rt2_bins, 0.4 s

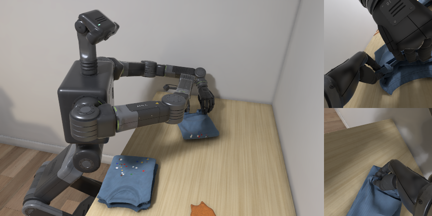R 426 218 34, 2 -33 -94, -6 94 -33, 0, tips 16 39 125, 22 53 126, 5 52 126, -12 47 121, -28 49 110. L 557 227 39, 3 -34 -94, -8 93 -35, 1, tips 15 -36 125, 22 -51 126, 7 -51 127, -13 -47 122, -27 -49 109. Base. Camera 236 -894 791, 6 84 -54, 100 -8 -1

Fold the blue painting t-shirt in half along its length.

0 127 139 130 128 128 128 255 128 128 128 128 128 128 128 128 128 128 128 128 128 128 128 127 139 129 130 130 126 255 128 128 128 128 128 128 128 128 128 128 128 128 128 128 128 128 128 128
